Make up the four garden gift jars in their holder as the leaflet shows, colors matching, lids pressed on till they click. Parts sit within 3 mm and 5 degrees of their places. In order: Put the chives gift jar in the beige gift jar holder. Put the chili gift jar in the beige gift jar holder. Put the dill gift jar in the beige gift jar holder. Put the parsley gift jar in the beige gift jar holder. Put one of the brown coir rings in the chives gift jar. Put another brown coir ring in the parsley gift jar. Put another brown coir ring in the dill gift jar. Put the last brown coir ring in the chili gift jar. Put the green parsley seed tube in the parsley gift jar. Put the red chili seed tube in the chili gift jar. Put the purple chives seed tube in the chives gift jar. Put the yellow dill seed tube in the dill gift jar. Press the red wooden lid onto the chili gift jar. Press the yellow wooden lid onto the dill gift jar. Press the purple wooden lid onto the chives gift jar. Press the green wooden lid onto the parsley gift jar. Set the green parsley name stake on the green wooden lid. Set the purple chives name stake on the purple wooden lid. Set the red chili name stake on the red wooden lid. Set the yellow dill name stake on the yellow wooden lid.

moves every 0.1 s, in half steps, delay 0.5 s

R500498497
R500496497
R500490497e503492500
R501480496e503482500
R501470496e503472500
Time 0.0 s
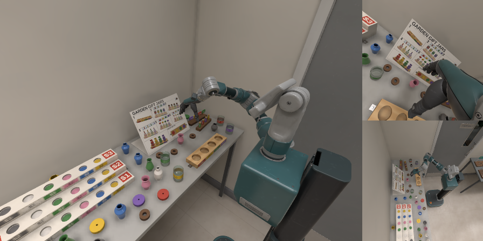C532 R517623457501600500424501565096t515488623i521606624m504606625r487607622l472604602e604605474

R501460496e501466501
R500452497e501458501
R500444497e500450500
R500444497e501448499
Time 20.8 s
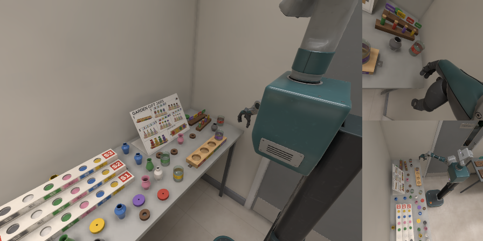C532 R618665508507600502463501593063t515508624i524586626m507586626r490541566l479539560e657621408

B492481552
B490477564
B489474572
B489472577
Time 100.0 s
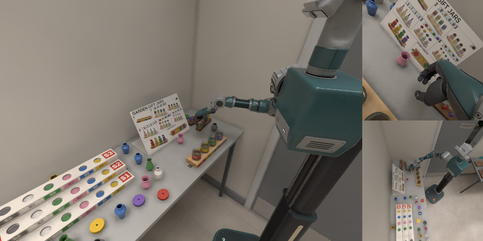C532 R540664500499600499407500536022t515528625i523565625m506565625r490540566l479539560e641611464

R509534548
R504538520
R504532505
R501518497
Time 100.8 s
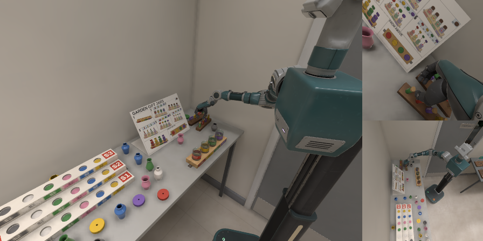C532 R544670533500600500407500536022t515528625i523565625m506565625r490540566l479539560e631604476

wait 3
R503518495499500498500
R501536496
R501542496
R499530498
R501516497
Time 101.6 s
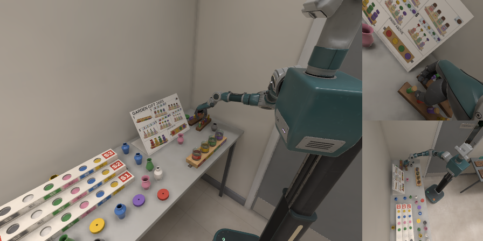C532 R545671533500600500407500536022t515528625i523565625m506565625r490540566l479539560e630605475

R501504497
hold
hold
Rt500506500i500496501m500496501
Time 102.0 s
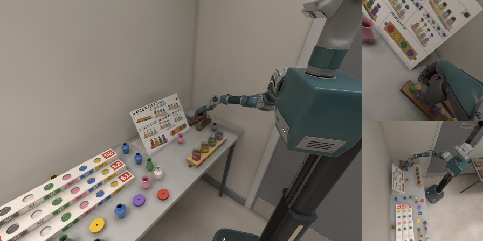C532 R545678532500600500407501536022t515528625i523565625m506565625r490540566l479539560e628607474

hold
Rt500506500i500495500m500495500
Rt500505500i500493500m500494500
Rt500505500i500493500m500494500
Rt500500499i500493500m500499500
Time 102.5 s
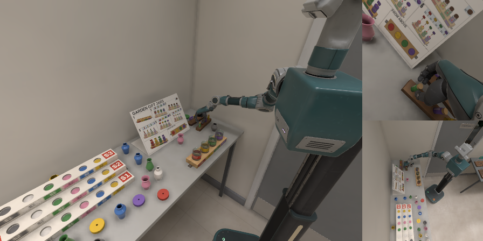C532 R545679532501600500407501536022t515528625i524565625m506565625r490540566l479539560e627608474

Rt500506498i499497498m500498498r500500499
Rt501512496i499496497m500496497r500500497l500500498
Rt502516495i499496497m499494497l501500497
Rt501512496m499495498r500500497
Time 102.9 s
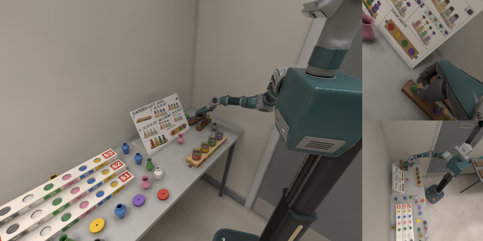C532 R545679533501600500407501536009t515535625i524559626m506559626r490540566l479539560e627608474

R503488497r500500497l501501497
R503470497r500500497
R502454493r500500497l500500498
R504446486m500494498r500500497l500500498
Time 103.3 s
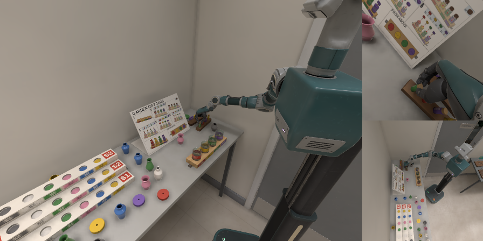C532 R545679533501600500407501536007t515536624i524557625m507558625r490540565l478539559e627608474

R511446467500502500500i498494499l500500498
R521450441t500511497i498494498m500494497r500501497l500501498
R528458416500504500500m500493497l500501498
R530460402500504500500t501513496i499493497l500501498
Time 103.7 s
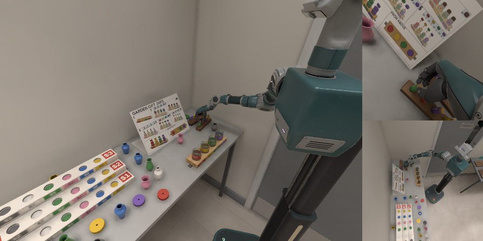C532 R545676533500600500407500536006t516537624i524557625m506558625r490540561l479540555e628607474

R530464398498506501500t501514495r500501499
R530464398m500493497l500501499
R530466398499504498500r500501499
R530466396499504498500
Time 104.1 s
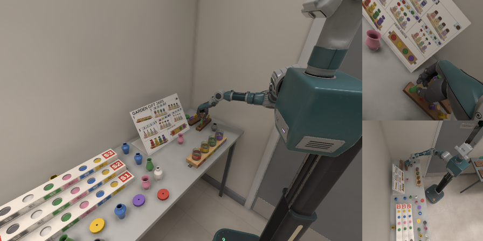C532 R547666525500600500407500537006t515536624i524557626m506558625r490541558l478541553e636603474

R530468398500504500500
R529468400498504501500
R523482415497504499500
R516504438
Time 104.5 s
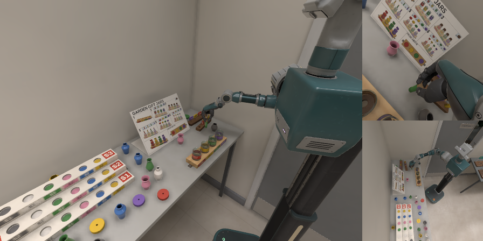C532 R553659505500600500408500540005t515537624i524556625m506558625r490542556l478542551e650604465

R507524464
R503530482500500500500
R499526492
hold
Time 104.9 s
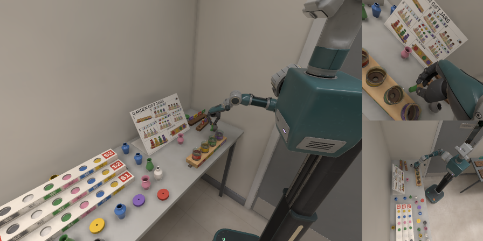C532 R559652485500600500410500543005t515537624i524556625m506558625r490542556l478542551e660606454

hold
R499500498
hold
hold
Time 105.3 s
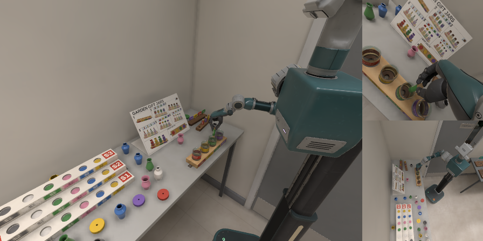C532 R561656478500600500410500544005t515537624i524556625m506558625r490542556l478542551e662608447

hold
R497500499
R498500501
hold
R497500499
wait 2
R501520496504500501500
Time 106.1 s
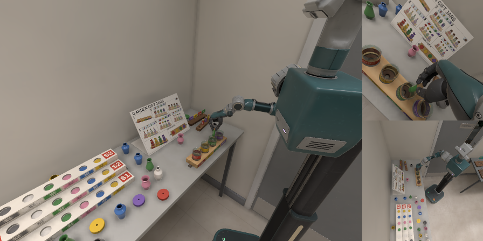C532 R561657478500600500410500544005t515537624i524556625m506558625r490542556l478542551e662609447

R500542494507500502500
R500556494507500502500
R498554494507500502500
R499550496
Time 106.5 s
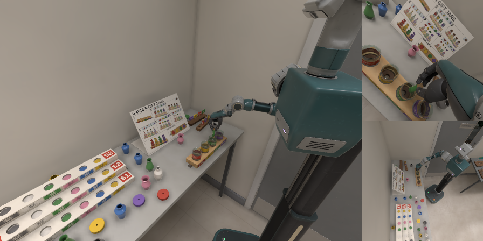C532 R560658478500600500410500544005t515537624i524556625m506558625r490542556l478542551e662609447

R499540498503500501500
R500528500
R499516498
R499510498
